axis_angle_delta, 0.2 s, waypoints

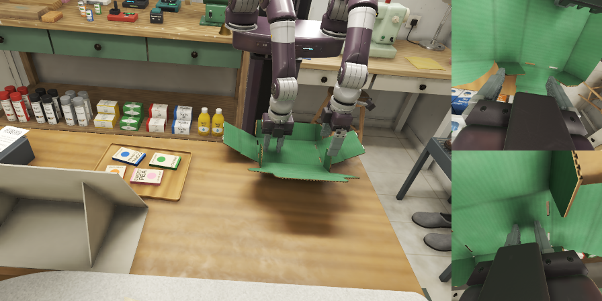R 506 -65 835, -6 0 -100, 1 -100 0, 32. L 549 98 904, -2 0 -100, -100 -1 2, 89. Base. Camera 1343 -243 1473, -78 2 -62, -3 100 7

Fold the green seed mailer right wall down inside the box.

right position: -0.1 0.0 -0.9; rotation: -0.05 1.00 0.00 3.7; gripper: 3.2
left position: -1.5 0.0 -0.4; rotation: 0.16 0.99 0.01 1.2; gripper: 8.8
base: 0.0 0.0 0.0
